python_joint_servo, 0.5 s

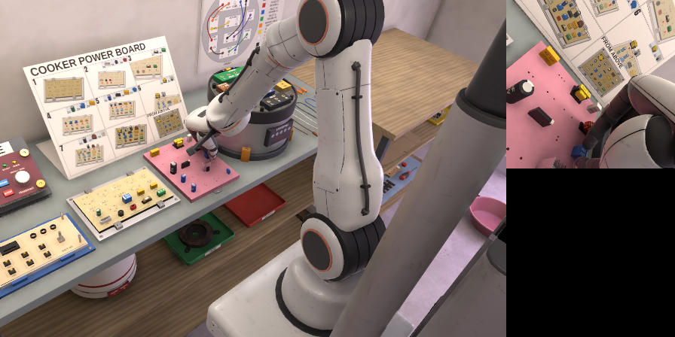R joints 12 19 128 -140 18 112, 603 -167 26, 4 -37 -93, 100 -5 6, 2, tips 21 49 177, 22 84 178, 9 62 106, -14 57 94, -30 55 85. Torso joints 471. Base. Camera -111 488 780, 49 -60 -64, -69 -71 15
arm.servo_j([0.212, 0.323, 2.239, -2.439, 0.307, 1.947])
arm.gripper.move(0.002)
arm.move_thumb(0.021, 0.049, 0.177)
arm.move_index(0.022, 0.084, 0.178)
arm.move_middle(0.009, 0.062, 0.106)
arm.move_ring(-0.014, 0.057, 0.094)
arm.move_little(-0.030, 0.055, 0.085)
torso.move(0.471)
base.move(0.000, 0.000, 0.000)

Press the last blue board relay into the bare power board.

arm.gripper.move(0.000)
arm.move_thumb(0.023, 0.066, 0.172)
arm.move_index(0.024, 0.068, 0.173)
arm.move_middle(0.009, 0.062, 0.098)
arm.move_ring(-0.014, 0.058, 0.088)
arm.move_little(-0.029, 0.057, 0.079)
